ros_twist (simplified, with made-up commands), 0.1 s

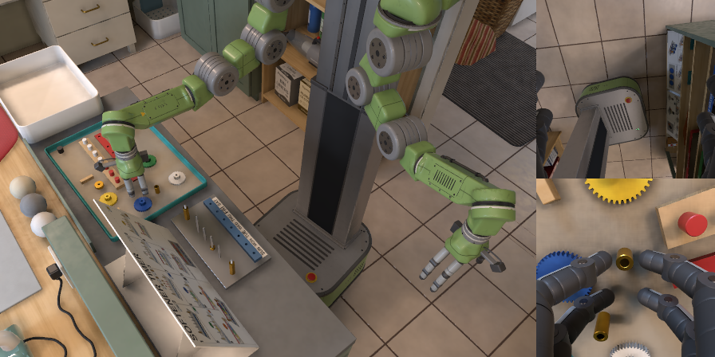R 576 -261 23, 0 -1 -100, -42 -91 0, 21, tips 18 -18 146, 18 19 146, -18 18 147, -18 -18 147. L 245 555 126, 0 0 -100, 96 -29 0, 126, tips 18 74 147, 18 -74 147, -18 -74 147, -18 74 147. Base. Camera 975 592 1135, -48 -42 -77, -68 74 2

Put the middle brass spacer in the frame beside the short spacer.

right_twist: {linear: {x: 0.000, y: 0.005, z: 0.000}, angular: {x: 0.00, y: 0.00, z: 0.00}}
right_gripper: {position: 0.013}
right_thumb: {thumb_x: 0.000, thumb_y: 0.011, thumb_z: 0.000}
right_index: {index_x: 0.000, index_y: -0.010, index_z: 0.000}
right_middle: {middle_x: 0.000, middle_y: -0.011, middle_z: 0.000}
right_ring: {ring_x: 0.000, ring_y: 0.011, ring_z: 0.000}
left_twist: {linear: {x: 0.000, y: 0.000, z: 0.000}, angular: {x: 0.00, y: 0.00, z: 0.00}}
left_gripper: {position: 0.126}
left_thumb: {thumb_x: 0.000, thumb_y: 0.000, thumb_z: 0.000}
left_index: {index_x: 0.000, index_y: 0.000, index_z: 0.000}
left_middle: {middle_x: 0.000, middle_y: 0.000, middle_z: 0.000}
left_ring: {ring_x: 0.000, ring_y: 0.000, ring_z: 0.000}
cmd_vel: {linear: {x: 0.000, y: 0.000}, angular: {z: 0.00}}
